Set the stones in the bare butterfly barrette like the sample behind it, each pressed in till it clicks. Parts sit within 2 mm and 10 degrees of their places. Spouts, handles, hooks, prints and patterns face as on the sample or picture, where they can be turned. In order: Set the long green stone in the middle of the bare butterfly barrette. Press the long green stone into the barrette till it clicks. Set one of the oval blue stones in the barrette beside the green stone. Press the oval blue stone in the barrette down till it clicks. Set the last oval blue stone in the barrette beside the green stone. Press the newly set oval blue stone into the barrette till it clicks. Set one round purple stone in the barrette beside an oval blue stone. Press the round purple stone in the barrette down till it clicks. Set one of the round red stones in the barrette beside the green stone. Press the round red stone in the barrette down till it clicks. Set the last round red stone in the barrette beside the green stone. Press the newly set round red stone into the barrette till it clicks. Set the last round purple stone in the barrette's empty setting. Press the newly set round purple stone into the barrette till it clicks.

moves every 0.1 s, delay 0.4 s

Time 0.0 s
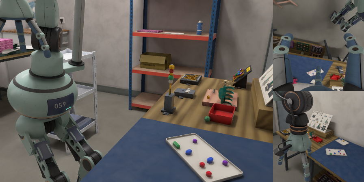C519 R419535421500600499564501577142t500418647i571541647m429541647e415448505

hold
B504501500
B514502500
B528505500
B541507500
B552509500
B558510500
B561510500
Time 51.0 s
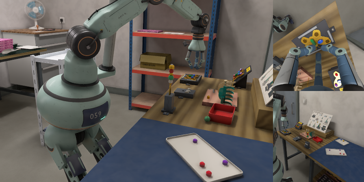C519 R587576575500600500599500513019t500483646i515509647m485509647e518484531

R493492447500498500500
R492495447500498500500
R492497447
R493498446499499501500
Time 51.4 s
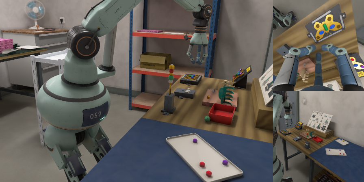C519 R584567557500600500599500515020t500482646i515509647m484509647e512473519

R493499446499498500500
R492500447500498500500
R492500448
R493500447499499500500
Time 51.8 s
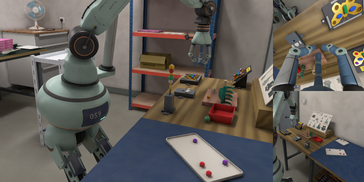C519 R581564534500600500599500517020t500482646i516509647m484509647e506465507

R493500447499498500500
R493500447
R493500446499498500500
R493500446
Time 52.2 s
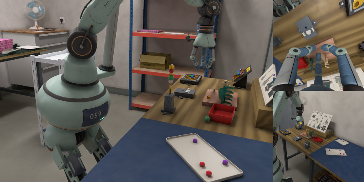C519 R578564510500600501598500519020t500482646i516509647m484509647e501462497

R492500448500498501500
R492500448
R493500446499499500500
R493500446499498499500
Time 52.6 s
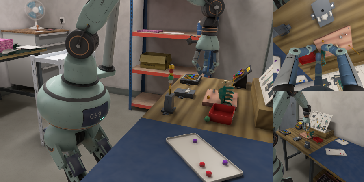C519 R575564487500600500598500522020t500482646i516509647m484509647e498460489

R493500447
R493500446499499500500
R493501446499498500500
R492501446
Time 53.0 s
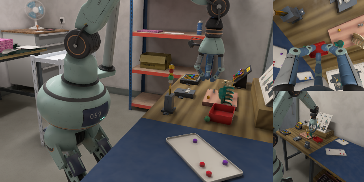C519 R571564464500600500597500524020t500482646i516509647m484509647e497461482

R493501447499499500500
R493503447500498500500
R493505447
R492507447499499500500
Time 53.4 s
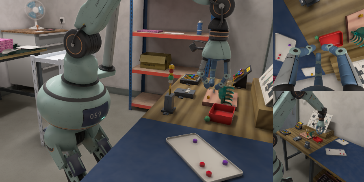C519 R568564440500600500596500527020t500482646i516509647m484509647e497464474

R493510448499498500500
R493513449
R494519451499499500500
R493524453499498500500
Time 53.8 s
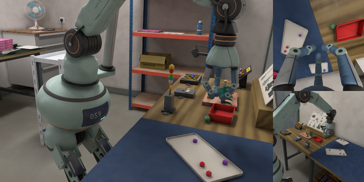C519 R565565417500600501596500529020t500482646i516509647m484509647e499470463

R494528460
R496530468499499500500
R498529477499498500500
R498525485
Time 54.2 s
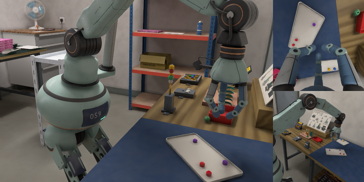C519 R562571395500600500595500531020t500482646i516509647m484509647e502481451

R499518492
R500512496
R500506498
hold
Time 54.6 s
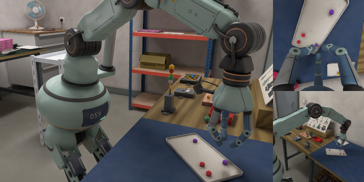C519 R560583381499600500594501534020t500482646i516509647m484509647e504494442

hold
hold
R500507500500499499500
R500513499
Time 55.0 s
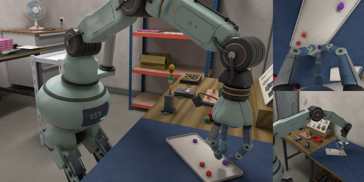C519 R559589378499600500594501534020t500482646i516509647m484509647e505498440

R500512499
R500508500
R500505501
hold
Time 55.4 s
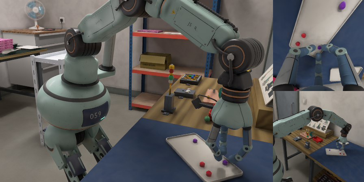C519 R559591378500600500594500535020t500482646i516509647m484509647e505498440

hold
Rt500505500i496498500m505498500
hold
Ri496498500
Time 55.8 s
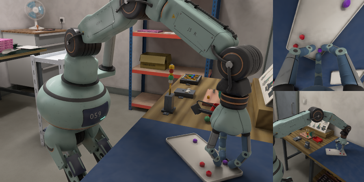C519 R560594378500600499594500535020t500482646i516509647m484509647e506500439

Rt500505500i495497500m506497499
Rt500505500i499500500m502499499
hold
Rt500503500
Rt500500499i496498498m504498498
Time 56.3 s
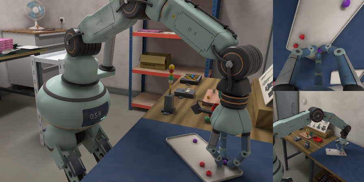C519 R560594378500600499594500535013t500487646i513507647m487507647e506500439

R500500500t500500499
R500496500
R500491501
R500483503m504499499
R501477506501499500500
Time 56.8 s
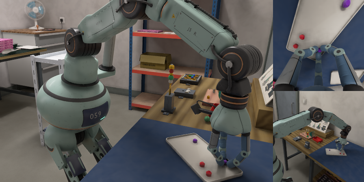C519 R559594378500600499594500535010t500491647i512507647m487508647e506500439

R502471512501497500500
R503467521500496500500i496499499
R505466533500494500500
R506469543500492500500
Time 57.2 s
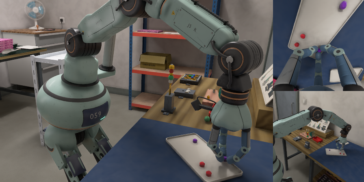C519 R559590379500600500594500535009t500490646i512506647m487507647e505497440

R506476548500492501500
R506481551500492501500
R507485553501491500500
R507489554501492500500
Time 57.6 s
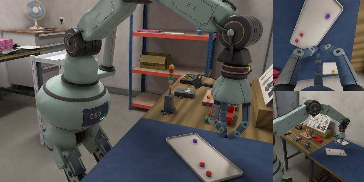C519 R561576388501600500591499541009t500490646i512506647m487507647e503486447

R507492555501492500500
R507493555501492500500
R507495555500491500500
R507497554500491501500
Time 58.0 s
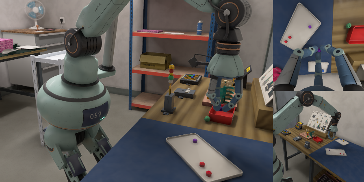C519 R564568409500600499585500552009t500490646i512506647m487507647e500473460

R508498555501492501500
R508499555501492500500
R507500556501492500500
R507500555501492500500
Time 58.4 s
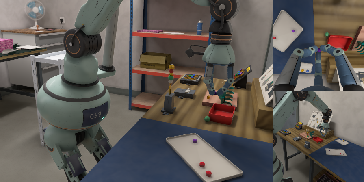C519 R567565433501600499578500562009t500490646i512506647m487507647e497465471

R507500554501492500500
R507500555501491500500
R507500555500491500500
R507500555500492500500
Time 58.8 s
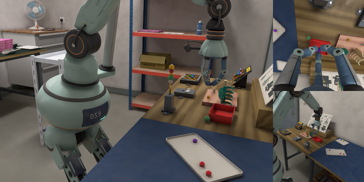C519 R570564457500600499570500571009t500490646i512506647m487507647e496461480

R508500555501492500500
R508500555501492500500
R507500555501491500500
R507500555501491500500
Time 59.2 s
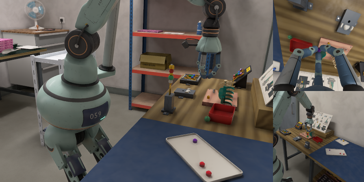C519 R573564481500600499560501580009t500490646i512506647m487507647e497460487

R507501555501492500500
R507502555501492500500
R508504555501492500500
R508507554500492500500
